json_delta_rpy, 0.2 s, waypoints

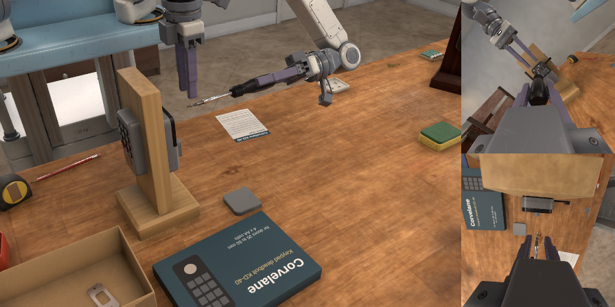R 702 108 266, -1 0 -100, -100 0 1, 24. L 700 270 229, 0 -100 0, -77 0 -63, 33. Camera 1365 -194 649, -69 41 -60, 52 86 -1

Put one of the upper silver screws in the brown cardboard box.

{"right": {"position": {"x": 0.5, "y": -0.1, "z": -4.7}, "rotation": {"roll": 0.1, "pitch": -0.1, "yaw": -0.1}}, "left": {"position": {"x": 0.0, "y": -0.4, "z": -0.5}, "rotation": {"roll": -0.1, "pitch": -0.2, "yaw": 0.0}, "grip": 0.29}}
